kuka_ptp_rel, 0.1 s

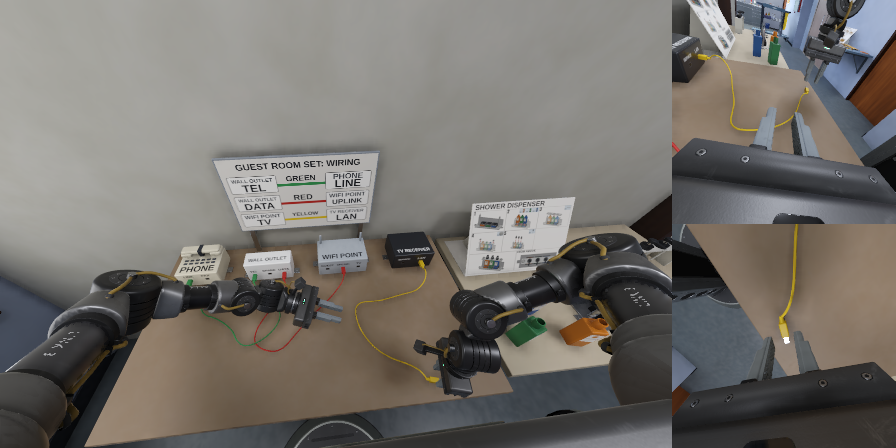R joints 67 47 -123 132 -58 -44 -89, 247 -301 910, 0 0 -100, 97 -24 0, 28. L joints 60 22 -115 80 2 35 -130, 418 -44 965, -25 -93 -26, -97 26 1, 23. Torso joints 922. Base. Camera 132 -9 1621, 71 -7 -70, -10 -99 0

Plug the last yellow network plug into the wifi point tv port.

R: PTP_REL {A1 -0.10, A2 0.08, A3 0.04, A4 -0.11, A5 0.14, A6 -0.01, A7 -0.25}
